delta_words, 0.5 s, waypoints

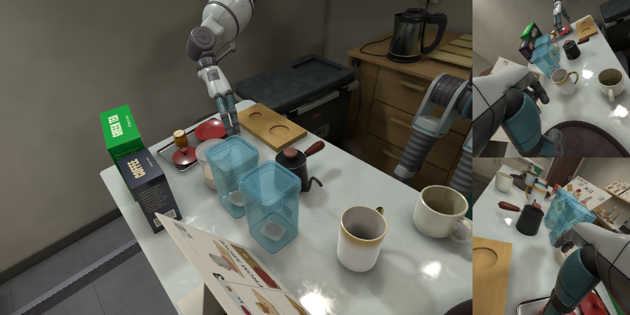R -90 521 805, 13 98 -15, 17 -17 -97, 119, tips 22 -23 146, 30 139 148, 6 139 149. L 356 353 185, 0 100 0, 83 -1 -56, 35, tips 23 -20 140, 23 -96 141, 8 -54 93. Base. Camera 618, -9 65 76, 99 14 0

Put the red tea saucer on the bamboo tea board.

R left 69 down 10 away 49 tipaway 5 cw 9 tipleft 6t500500500i500500500m500500501 L up 1 tipaway 0
